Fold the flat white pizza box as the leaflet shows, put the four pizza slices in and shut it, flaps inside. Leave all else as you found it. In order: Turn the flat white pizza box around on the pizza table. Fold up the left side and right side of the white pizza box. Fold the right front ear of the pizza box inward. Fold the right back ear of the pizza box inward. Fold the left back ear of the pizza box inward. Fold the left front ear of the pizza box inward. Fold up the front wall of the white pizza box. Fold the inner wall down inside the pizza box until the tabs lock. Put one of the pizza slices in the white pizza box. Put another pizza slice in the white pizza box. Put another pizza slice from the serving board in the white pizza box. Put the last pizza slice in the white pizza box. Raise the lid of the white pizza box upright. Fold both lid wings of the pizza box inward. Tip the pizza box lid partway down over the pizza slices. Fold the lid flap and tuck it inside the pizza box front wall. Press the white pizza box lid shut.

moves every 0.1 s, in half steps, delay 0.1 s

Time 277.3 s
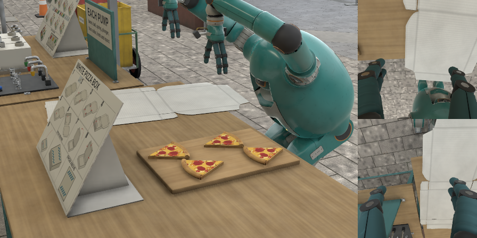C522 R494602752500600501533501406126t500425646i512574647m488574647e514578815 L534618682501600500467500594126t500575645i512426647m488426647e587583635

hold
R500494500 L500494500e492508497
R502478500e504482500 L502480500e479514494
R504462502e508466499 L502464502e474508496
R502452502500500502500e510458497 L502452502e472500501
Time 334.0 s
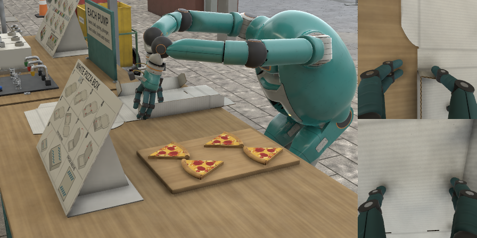C522 R479656701499600501461499592126t500424645i512575646m488575646e505594771 L471649650470595499464490593059t500538646i512462647m488462647e563598648

Rt500500501i500496502m500496502 L545502508493496472500t500501500
L542504496496498474500
Rt500501501m500496502 L533506487498498482500
Ri500496501 L522504482503500488500
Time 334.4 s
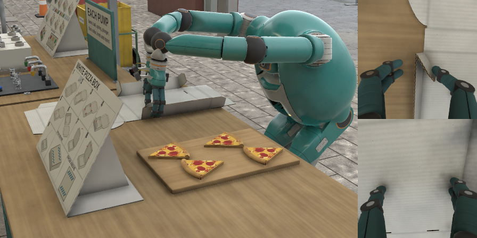C522 R479655701499600501461499592126t500424646i512575647m488575647e505594771 L481649650487599495460500592060t500539646i512462647m488462647e563596649

Rm500496501 L516504480
Rm500495501 L509498485502500496500
L498476496500500500500t500500499
Rt500501500 L495452507498500502500t500499499
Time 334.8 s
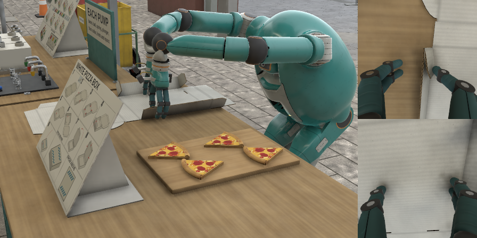C522 R479656701499600501461499592126t500424646i512574646m488575646e505594771 L483647648490599496461499592061t500540646i512462647m488462647e563595649

Rm500495502 L521448512502500502500
Ri500495502 L553460511506500501500t500499500e549466445
Re499502506 L583482510508500499500e571476425
Rt500502501 L598500517512502497500
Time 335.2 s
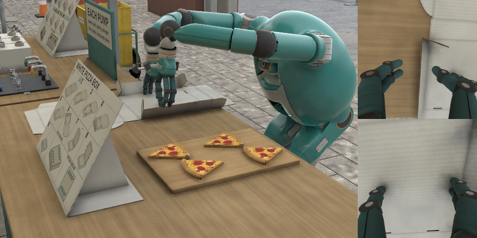C522 R479656701499600501461499592126t500424645i512575646m488575646e505594771 L491639650488599498461497592060t500539645i512462647m488462647e569590643

Rm500494503 L604506519514502497500
L604508517512500497500
L604506517512500497500
L604508519514500497500
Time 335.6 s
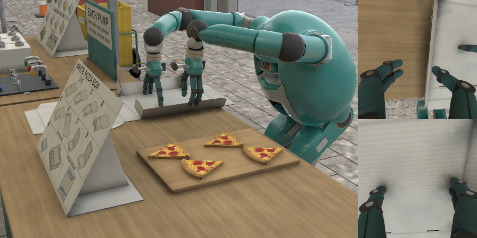C522 R479656701499600501461499592126t500425645i512575646m488575646e505593771 L514639655489599506461490592060t500539645i512462647m488462647e588589627

L604508519514502497500e589494464
Rt500502501m500493503 L604510519512502497500
L598514517512500497500
L588522514512500497500
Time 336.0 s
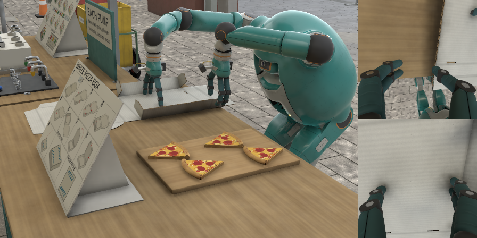C522 R479656701499600501461499592126t500425645i512574646m488575647e505593771 L538641659491598515462483591060t500539645i512462647m488462647e608588619

Ri500494503 L553536509
L519548506504502498500
Rm500492502 L500540520
Ri500494502 L491522537
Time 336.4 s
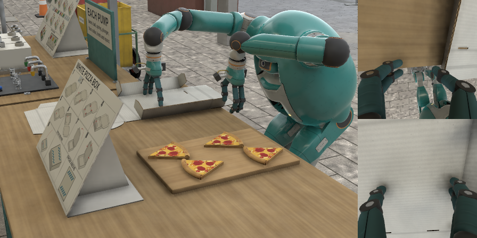C522 R479656701499600501461499592126t500425645i512574647m488575647e505593771 L548649662492598519462479590060t500539645i512462647m488462647e619590616

L484508546
Rt500503501 L476500546e455496510
L466498541t500501501
L457496534498498498500
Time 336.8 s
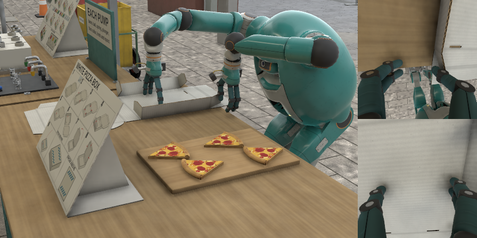C522 R479656701499600501461499592126t500424645i512574647m488574646e505593771 L543650673492598519462479590059t500538645i512462647m488462647e608591618

L450496523492498497500
L445496511488500495500
L445498497485500493500
Rm500492503 L448500485483500493500t500501500
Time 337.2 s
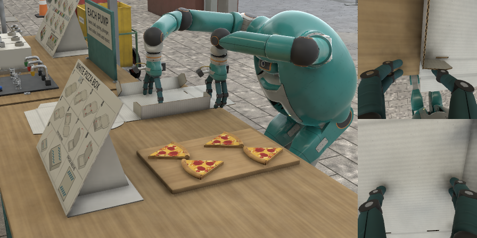C522 R479656701499600501461499592126t500424645i512574647m488574646e505593771 L533649676495599513461486591059t500538646i512462647m488462647e597591622

Ri500494502 L455502472483500493500
L463502463483500493500
Rt500504502 L476504462
L489506467
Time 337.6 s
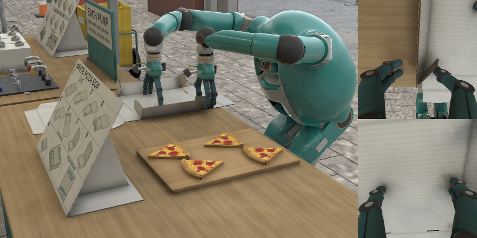C522 R479656701499600501461499592126t500424645i512574647m488574646e505593771 L525649668500600501461499592060t500539646i512462647m488462647e587591627

L497506470
L500502480
Rm500492504 L498494496
R500516500 L497482512t500499499
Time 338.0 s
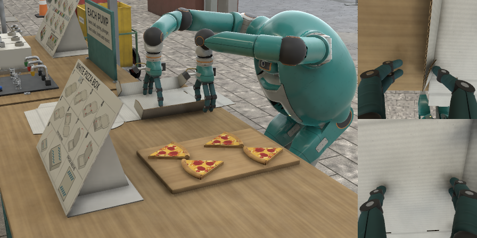C522 R479656701499600501461499592126t500425645i512574647m488574646e505593771 L525649664500600501461499592061t500540646i512462647m488462647e589591626

R500490502 L499462514e501476506
R500458502i500494502 L507446507502500502500
R502432500t500501500i500499500m500495501 L527458514512500505500t500499500
R502426504500498500500t500498499i500504499m500504498 L548480524525500510500
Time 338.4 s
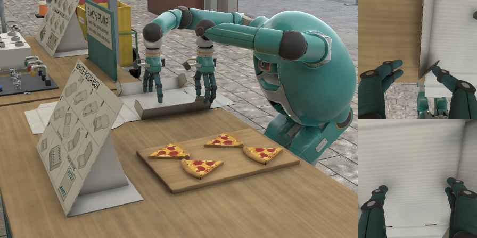C522 R479647701500600500461500592123t500428647i512569648m488567650e506589772 L527640668498600505461495592060t500539645i512462647m488462647e592587626

R502446526504494504500m500507497 L557498527529500511500
R504468548509488505500t500498499i500504499 L557508529531500511500
R504488564513486507500 L557512531531500511500
R504502568515484507500 L557510529529500513500
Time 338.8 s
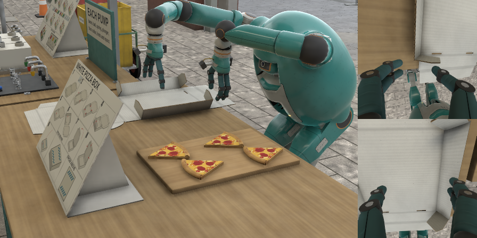C522 R480639711496600506454493589126t500425646i512574647m488573647e505584779 L539640675489596527462471588059t500539645i512462647m488462647e609590619

R506516564514484505500 L557510527529500513500
R505528552512488505500 L557512529531500511500
R503540530506492503500 L557512529531502511500
R501546512 L553510525527502512500
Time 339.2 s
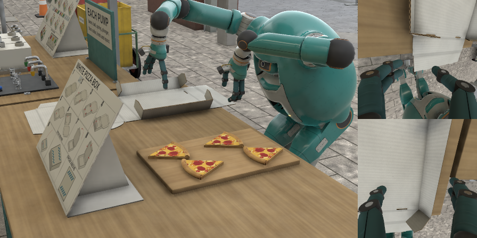C522 R481645722491599513446484583126t500425645i512574647m488573647e502584788 L552642682479585548466448578059t500539645i512462647m488462647e628591616

R500530502 L532506515517500507500
R498510500
R498502500 L500502502502500500500
hold
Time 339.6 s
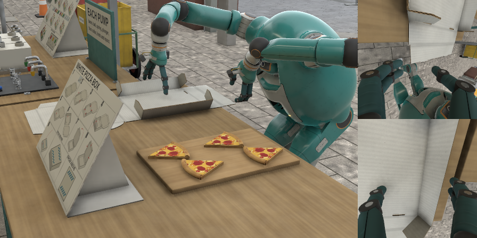C522 R481649723491599513446484583126t500425645i512574647m488573647e502586788 L556643684476581554468441574059t500539645i512462647m488462647e635590616

hold
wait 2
L500500498
L502502498
L502502498
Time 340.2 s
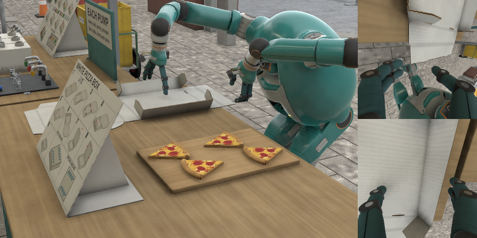C522 R481649723491599513446484583126t500425645i512574647m488573647e502586788 L556643684477581554468441574059t500539645i512462647m488462647e635590616

hold
hold
R500506498 L499518506
R500510498 L497538510
R500512500 L497544512e484504497
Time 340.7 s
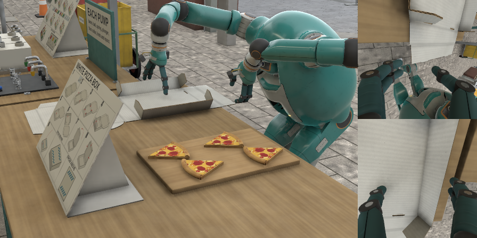C522 R481649722491599513446484583126t500425645i512574647m488573647e502587788 L556646685477581554468441574059t500539645i512462647m488462647e633592616

R500512500 L497542514e482506498
R500512500 L496536520
R500514500 L492530527
R500514500 L487514533
